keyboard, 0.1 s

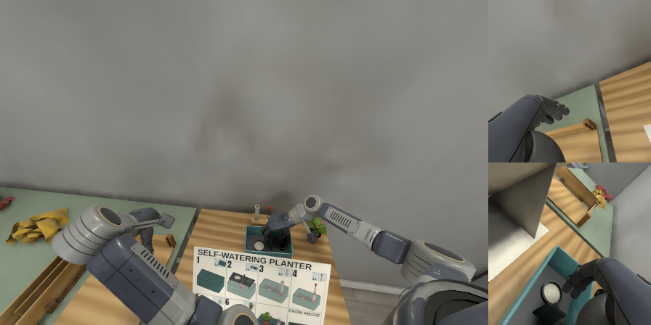R 125 693 409, -8 100 5, -100 -9 4, 39, tips 15 20 124, 24 74 125, 6 74 126, -10 40 66, -21 39 59. L -254 465 273, 0 100 0, 21 0 -98, 96, tips 15 12 123, 21 -106 124, 4 -106 125, -13 -107 122, -28 -104 102. Base. Camera 816, 0 60 80, 100 0 0

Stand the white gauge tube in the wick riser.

R> a4 r13 w12 e2 l1 x1
